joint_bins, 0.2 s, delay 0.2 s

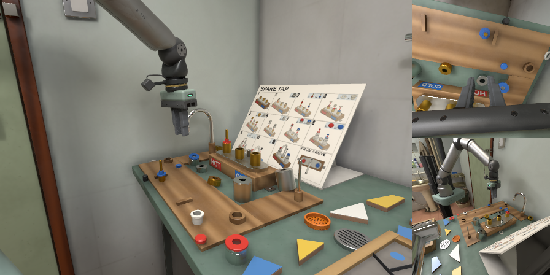R joints -34 36 -32 94 22 53 6, 593 104 148, 6 -1 -100, 21 98 0, 21. Torso joints 462. Base. Camera 76 -345 285, 80 56 -23, 56 -82 -4

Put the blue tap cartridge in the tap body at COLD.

125 126 133 141 130 119 128 50 128 128 128 128
